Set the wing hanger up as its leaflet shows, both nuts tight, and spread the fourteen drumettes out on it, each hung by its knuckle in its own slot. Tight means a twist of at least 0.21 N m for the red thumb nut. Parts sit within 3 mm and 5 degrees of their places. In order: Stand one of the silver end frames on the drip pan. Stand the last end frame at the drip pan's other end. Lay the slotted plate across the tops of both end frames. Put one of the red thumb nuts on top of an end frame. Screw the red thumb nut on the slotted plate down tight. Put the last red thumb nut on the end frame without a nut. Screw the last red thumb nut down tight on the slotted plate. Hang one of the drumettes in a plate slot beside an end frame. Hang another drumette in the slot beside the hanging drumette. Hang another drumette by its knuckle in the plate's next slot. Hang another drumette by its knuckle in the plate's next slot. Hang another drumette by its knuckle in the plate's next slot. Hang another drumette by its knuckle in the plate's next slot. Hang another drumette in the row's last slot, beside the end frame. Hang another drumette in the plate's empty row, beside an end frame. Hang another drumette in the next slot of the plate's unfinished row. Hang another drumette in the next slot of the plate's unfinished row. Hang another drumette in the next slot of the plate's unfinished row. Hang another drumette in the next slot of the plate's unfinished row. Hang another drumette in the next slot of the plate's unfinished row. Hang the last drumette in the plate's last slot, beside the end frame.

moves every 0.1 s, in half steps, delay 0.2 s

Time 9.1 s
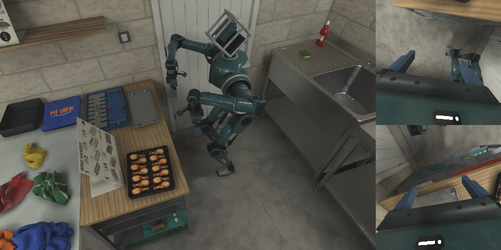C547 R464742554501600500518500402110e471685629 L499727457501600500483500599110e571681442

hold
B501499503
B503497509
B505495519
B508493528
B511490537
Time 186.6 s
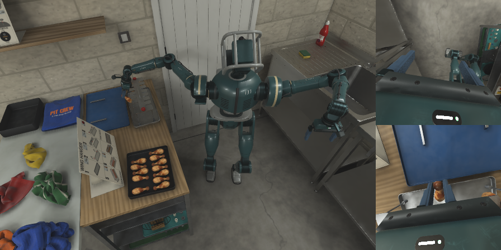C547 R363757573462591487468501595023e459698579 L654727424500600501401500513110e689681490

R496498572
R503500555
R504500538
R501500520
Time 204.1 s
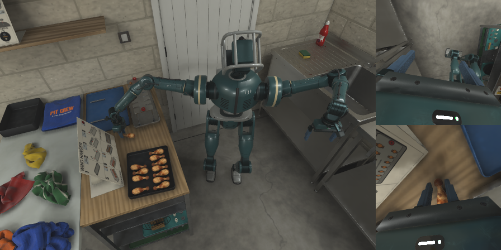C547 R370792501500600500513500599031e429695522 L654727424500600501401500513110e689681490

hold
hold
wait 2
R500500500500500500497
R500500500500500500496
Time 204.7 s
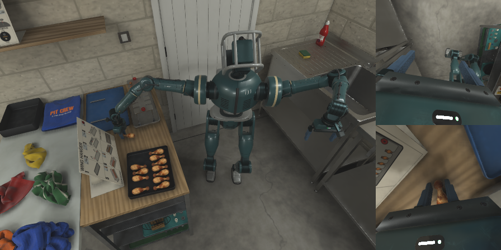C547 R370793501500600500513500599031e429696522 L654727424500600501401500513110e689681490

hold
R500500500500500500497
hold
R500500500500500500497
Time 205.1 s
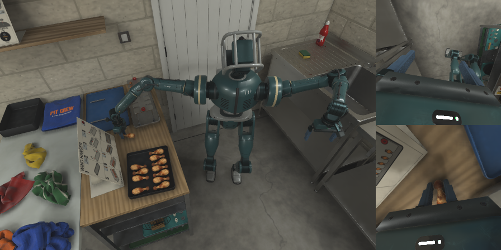C547 R370793501500600500513500599024e429696522 L654727424500600501401500513110e689681490

hold
hold
R500500500500500500496
R500500500500500500509
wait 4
R503484501
R504466500
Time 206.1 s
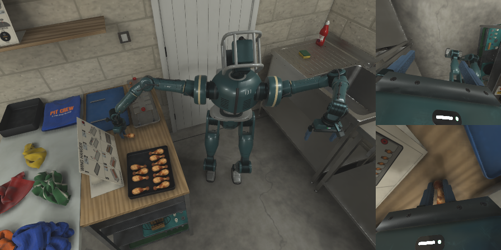C547 R370793501500600500513500599023e429696522 L654727424500600501401500513110e689681490

R508446498
R517436498
R529422499500498500500
R535412507500494500500
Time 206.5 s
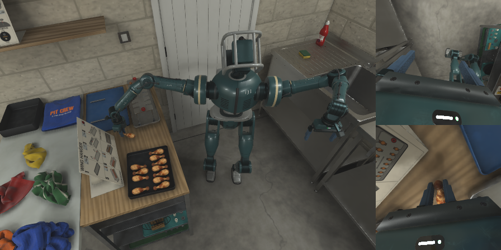C547 R371785501499600500513500599023e431686521 L654727424500600501401500513110e689681490

R521406532501484506500
R501410563499474512500
R488428590498468514500
R481450607498468514500
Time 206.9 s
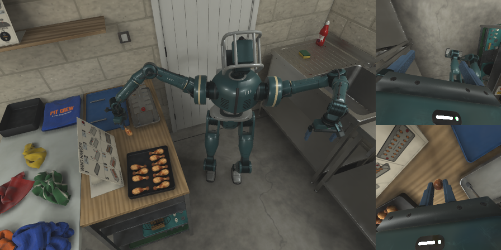C547 R376766505495600500504500600023e440669527 L654727424500600501401500513110e689681490

R478474615498468514500
R477490617499468516500
R478498619500474513500
R479498621500482509500
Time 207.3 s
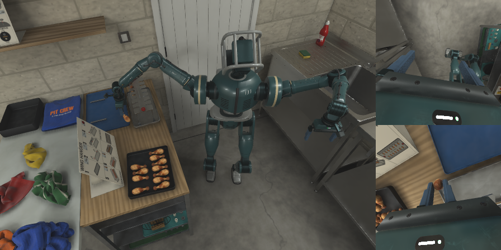C547 R372757528485599496480501598023e446667543 L654727424500600501401500513110e689681490

R478500619
R479500617
R481500608
R487498597
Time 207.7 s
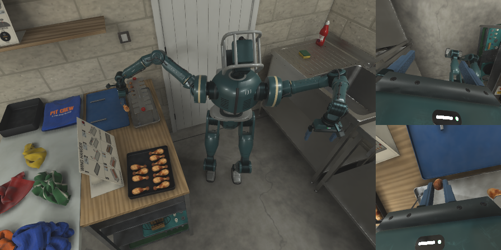C547 R367756554480598493469500595023e447675555 L654727424500600501401500513110e689681490

R496498583
R505500567
R508500550
R508498537
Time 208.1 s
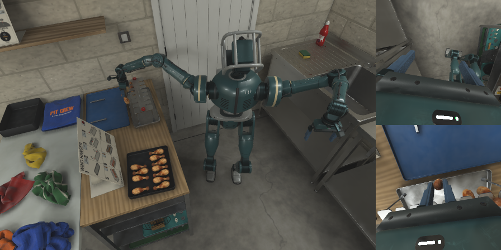C547 R365756573480598494469500595023e447682561 L654727424500600501401500513110e689681490

R506498520
hold
hold
hold
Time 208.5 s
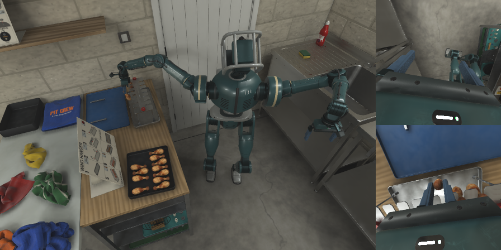C547 R367756580480598494469500595023e447684563 L654727424500600501401500513110e689681490

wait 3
R512500505
R523502510
R534500514
R541500515
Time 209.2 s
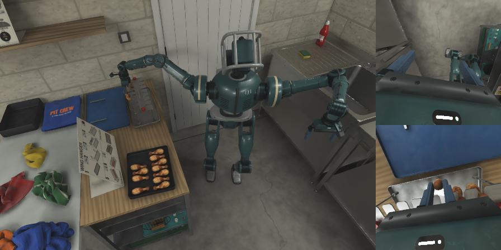C547 R368756580480598494469500595023e449682564 L653727424500600501401500513110e689681490

R543500514
R540500513
R531500509
R522500507
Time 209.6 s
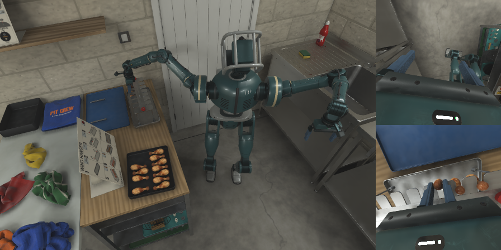C547 R377756583480598494469500595023e456676568 L654727424500600501401500513110e689681490

R511504503
R504508500
hold
R500502500500500500514
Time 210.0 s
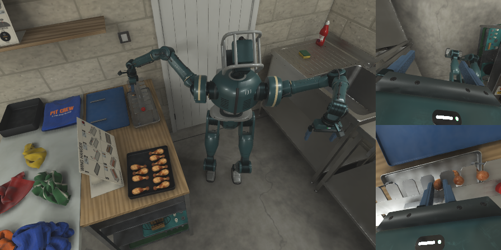C547 R380757585480598494469500595023e458675569 L654727424500600501401500513110e689681490

R500502500500500500508
hold
hold
hold
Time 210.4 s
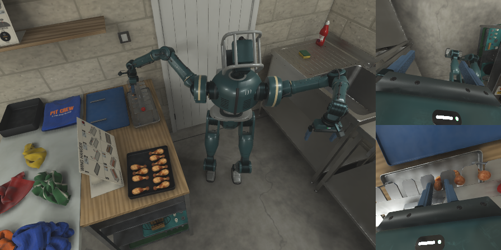C547 R381757584480598494469500595031e458675569 L654727424500600501401500513110e689681490

hold
hold
hold
R499502503500500500497
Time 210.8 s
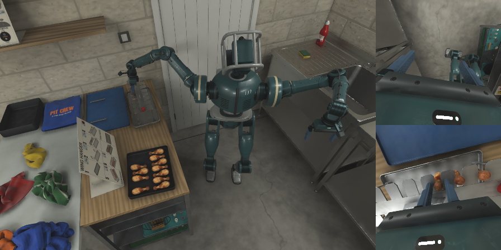C547 R381757584480598494469500595031e458675569 L654727424500600501401500513110e689681490

hold
hold
R500502500500500500497
hold
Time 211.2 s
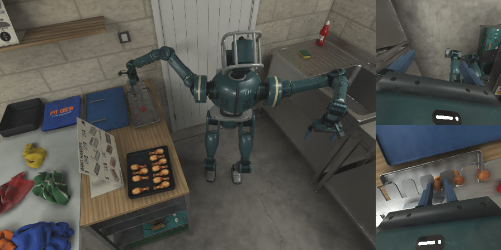C547 R381757585480598494469500595028e458675569 L654727424500600501401500513110e689681490

R499502498500500500497
hold
hold
hold
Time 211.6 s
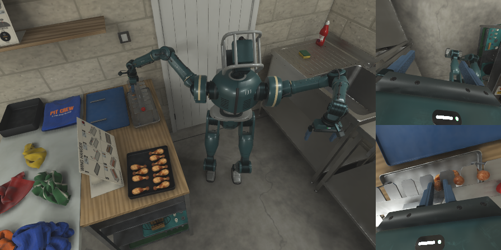C547 R381757585480598494469499595023e458675569 L654727424500600501401500513110e689681490

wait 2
R495502498
R490502498
hold
R497502499498498501508
hold
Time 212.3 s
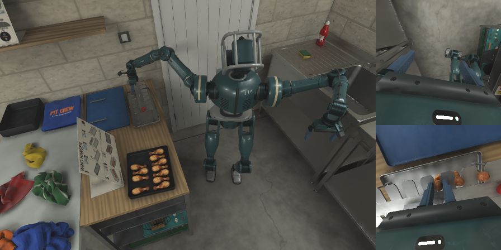C547 R379757585480598494469499595023e457676569 L654727424500600501401500513110e689681490

R500502500500500500500
hold
hold
hold
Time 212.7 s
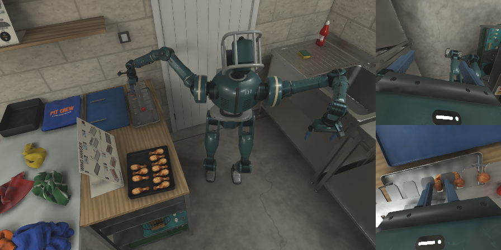C547 R379757584480598494469500595031e458676569 L654727424500600501401500513110e689681490

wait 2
R494484501
R488466495
R488460472500502500500
R492468446
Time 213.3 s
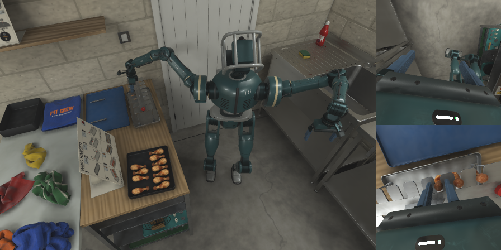C547 R378754584480598494469500595031e457675568 L653727424500600501401500513110e689681490

R497482416500504500500
R502494395500506500500
R509504381500506500500
R512508375500506500500
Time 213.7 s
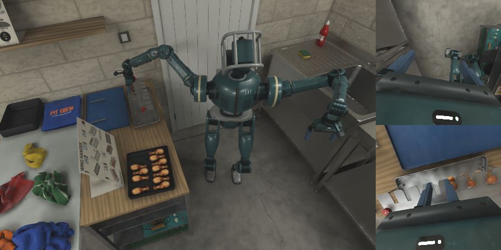C547 R377750568480598495472499596031e457666560 L654727424500600501401500513110e689681490

R517510372498506501500
R521512375
R524514375500504500500
R526518375499504498500
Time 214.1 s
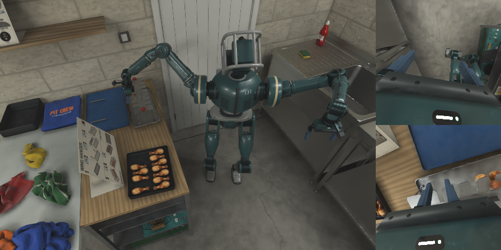C547 R381752540479598495476499597031e456658547 L654727424501600501401500513110e689681490

R528520375499504498500
R529522377498504501500
R533522380498504501500
R534524379500504500500
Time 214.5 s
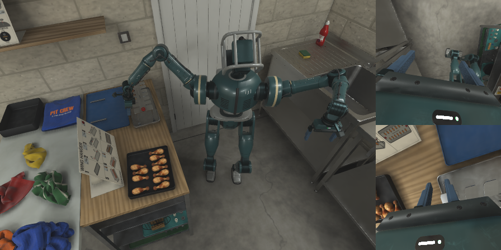C547 R387756514479598496479499598031e454653531 L654727424501600501401500513110e689681490

R534524379500504500500
R537526380
R537526380497502499500
R540528381499504498500e503514418
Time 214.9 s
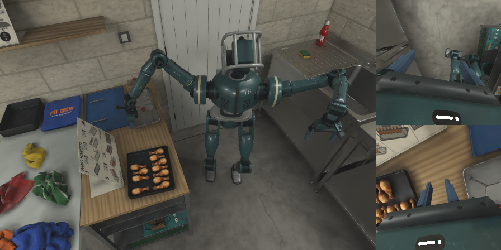C547 R394762488479598497482499598031e453653511 L654727424501600501401500513110e689681490

R540528381500504500500e500520430
R541528382e493526443
R541530382498502501500e490532449
R541530382498504501500e486540451
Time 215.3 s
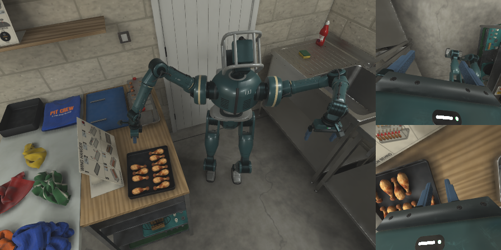C547 R403768462479598498484499599031e453657495 L654727424500600501401500513110e689681490

R542530384e484546452
R543530386497504499500e483552453
R540530394e485556454
R537528402500502500500e489558456
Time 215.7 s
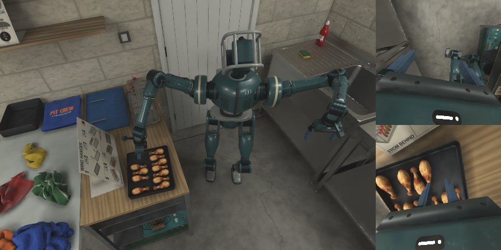C547 R412775437479598498487499599031e450667484 L654727424500600501401500513110e689681490

R533522416500502500500e491554464
R528518432e493546470
R519514450497502499500e495536478
R513510464e495528487
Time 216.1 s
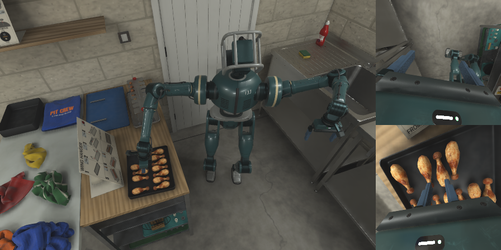C547 R419780419479598499488499599031e448678475 L654727424500600501401500513110e689681490

R508506480e497516495
hold
hold
hold
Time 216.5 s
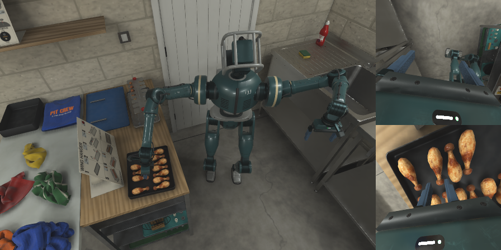C547 R421782414479598498489500599031e448682473 L654727424500600501401500513110e689681490

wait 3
R499516503
R500534504500502500500
R499540503
R500536500
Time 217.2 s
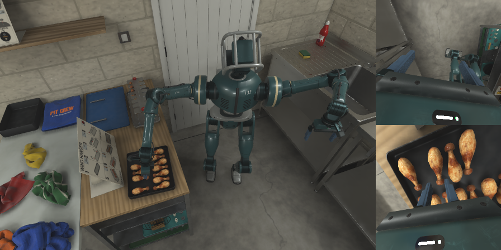C547 R421784414480598498489500599031e448684472 L654727424500600501401500513110e689681490

R500528500
R501520502
R500510500
hold
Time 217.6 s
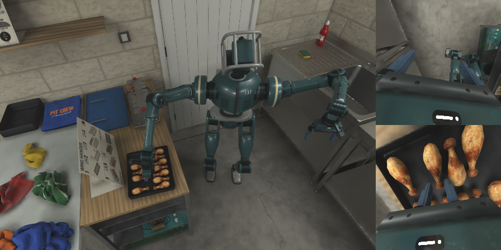C547 R421791415480598498490500599031e448688470 L654727424500600501401500513110e689681490

hold
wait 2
R500500500500502500497
R500500500500502500496
R500500500500500500509
